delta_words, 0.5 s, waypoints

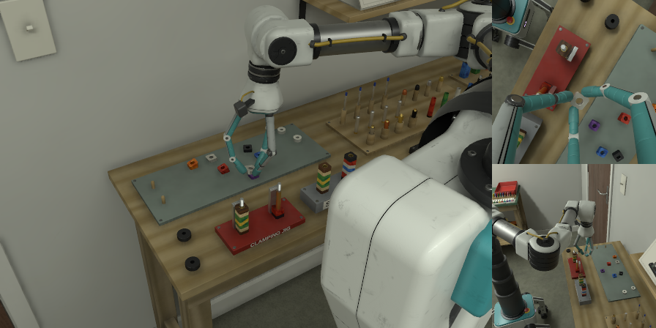R 9 637 793, -9 99 -10, -51 4 86, 17, tips 0 -8 199, 17 9 199, -16 9 200. Camera 748, -1 62 79, 100 1 0

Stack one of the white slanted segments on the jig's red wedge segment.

R right 57 up 5 near 32 tipnear 3 tipleft 3 close 15t500500500i497499499m504499499
